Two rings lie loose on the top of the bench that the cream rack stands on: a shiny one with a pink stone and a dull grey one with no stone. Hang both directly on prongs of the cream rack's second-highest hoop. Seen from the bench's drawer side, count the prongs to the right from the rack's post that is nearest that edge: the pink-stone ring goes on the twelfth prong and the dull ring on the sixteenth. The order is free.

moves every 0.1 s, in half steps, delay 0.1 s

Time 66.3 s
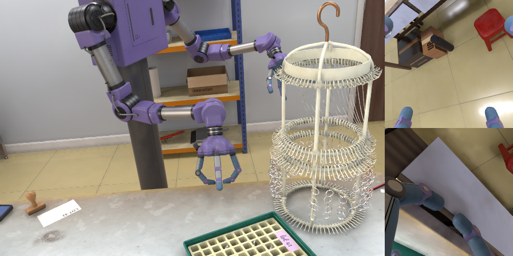C525 R504684514499589455600500498025t500478663i645500658m500523663r359500662 L603642644522564426404501473195t500610679i610500679m500390679r390500679

R482524508r495500496
R486526497r495500496
R490520488r496500496
R494512487
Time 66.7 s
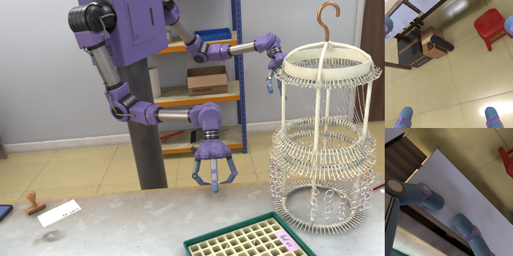C525 R501689514499589454600500498026t500477663i646500657m500523663r357500660 L603642644522564426404501473195t500610679i610500679m500390679r390500679

R499504491r497500497
hold
hold
hold
R500500496
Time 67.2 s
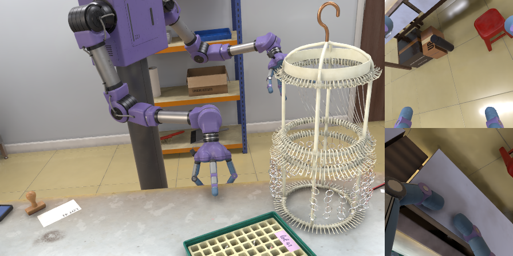C525 R501689513499589455600500498026t500477663i646500657m500523663r356500660 L603642644522564426404501473195t500610679i610500679m500390679r390500679

R498500493
R498500493
R499498491
Rm499500500
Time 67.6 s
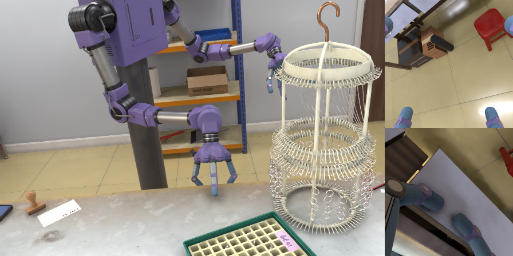C525 R501690513499589455600500498025t500478662i646500657m501523663r356500660 L603642644522564426404501472195t500610679i610500679m500390679r390500679

hold
R500498494t500499501
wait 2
R499498491
R500498489t500499502
R500498487m498500500
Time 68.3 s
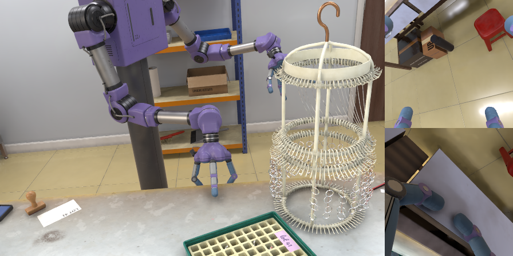C525 R501690512499589455600500497025t500478662i646500657m501523663r356500660 L603642644522564426404501473195t500610679i610500679m500390679r390500679

R500498487
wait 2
Rt500498502
hold
R498500493t500492502m498506501
R492500499498496499500t500486502m498512500
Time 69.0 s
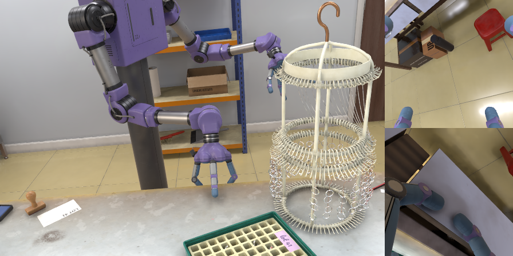C525 R501689512499589455600500497027t500477663i646500657m500523662r356500660 L603642644522564426404501473195t500610679i610500679m500390679r390500679

R485500507497490497500t500485502m498514501
R477500515490486492500t500488501m499511501
R473500520483486487500t500497499m501502500
R474498518478488483500t500504499m501497500
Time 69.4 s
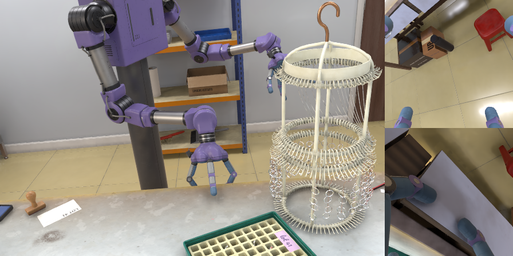C525 R497689514506587451600496505056t500461664i646500657m499537663r356500660 L603642644522564426404501473195t500610679i610500679m500390679r390500679

R478498513478490479500t500506499
R479498511478490479500m501498500
R479498509479492477500
R482500508479492477500
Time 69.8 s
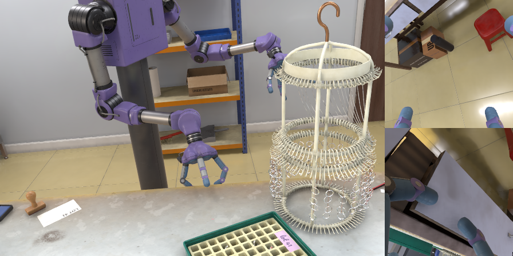C525 R493688516524574437597481515047t500467663i646500657m500533663r356500660 L603642644522564426404501473195t500610679i610500679m500390679r390500679

R483500504479492477500
R484498503479494475500
R485498501480496473500
R487500500482496474500
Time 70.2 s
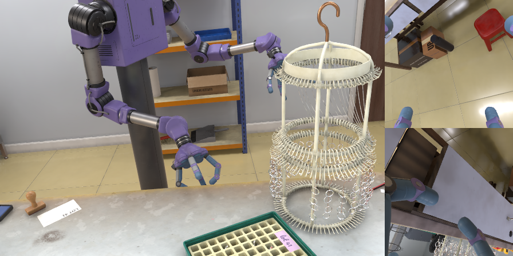C525 R490687516537561430593469522046t500467663i646500657m500533663r356500660 L603642644522564426404501473195t500610679i610500679m500390679r390500679

R488500498481498476500
R491500495481498476500
R494500493481498476500
R492500493483500477500
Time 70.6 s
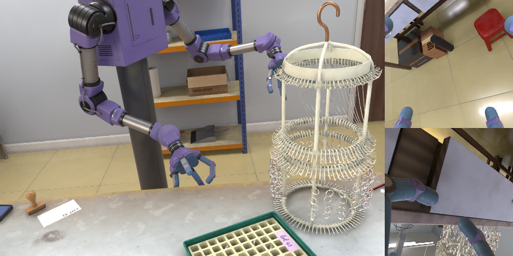C525 R488687515549541423584455529046t500467663i646500657m500533663r356500660 L603642644522564426404501473195t500610679i610500679m500390679r390500679

R495500492485502477500
R497500486484504479500
R500498478482510478500
R503498469487516484500
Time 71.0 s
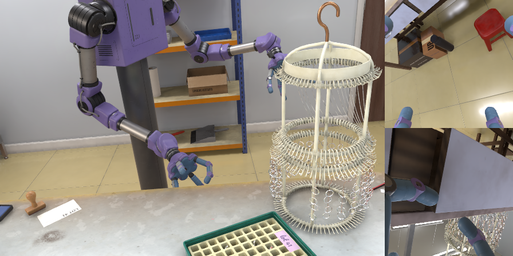C525 R487686513551526418578446532046t500467663i646500657m500533663r356500660 L603642644522564426404501473195t500610679i610500679m500390679r390500679

R509498460493522491500
R508498462499520497500
R504500474500512500500
R501498481
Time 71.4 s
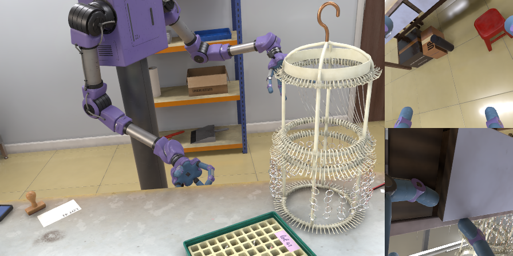C525 R488686506541519411578443524044t500470660i646500658m500534663r356500660 L603642644522564426404501472195t500610679i610500679m500390679r390500679

R503496480
Rt500496503m502498499
Rt500496504m502497499
Rt500494506m502497499
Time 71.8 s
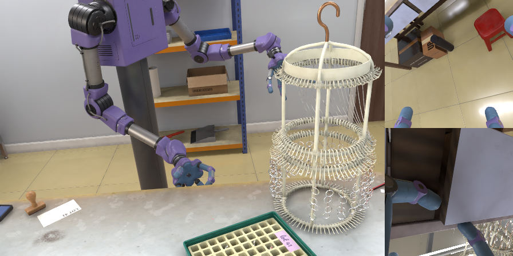C525 R488687505539520410579442521043t500472658i646500658m499534663r356500660 L603642644522564426404501473195t500610679i610500679m500390679r390500679

R504496482t500491508m502497499
Rt500490508
R504496484t500490508m503497499
R504498489t500489508m503497498
